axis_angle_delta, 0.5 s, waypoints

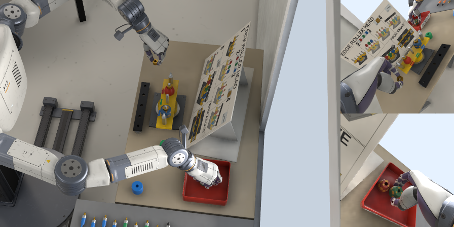R 790 -152 26, 0 0 -100, 100 0 0, 31, tips 15 22 124, 24 69 125, 6 69 125, -10 43 56, -22 42 51. L 565 244 137, 0 0 -100, -90 43 0, 6, tips 15 -32 124, 16 -60 125, 6 -45 63, -10 -43 56, -22 -42 51. Base. Camera 798 -1005 1768, -8 53 -84, 99 13 -1

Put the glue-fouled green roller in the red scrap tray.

right position: 0.0 -0.1 -0.5; rotation: -0.60 -0.77 -0.23 0.1; gripper: 1.7; thumb: 0.0 0.5 -0.1; index: 0.0 -0.2 -0.1; middle: 0.0 -0.2 -0.1; ring: 0.0 -0.1 0.0; little: 0.0 0.0 0.0
left position: 0.0 0.0 0.0; gripper: 0.0; thumb: 0.1 -0.9 -0.3; index: 0.1 0.9 -0.3; middle: 0.0 0.0 0.0; ring: 0.0 0.1 0.0; little: 0.0 0.0 0.0
base: 0.0 0.0 0.0
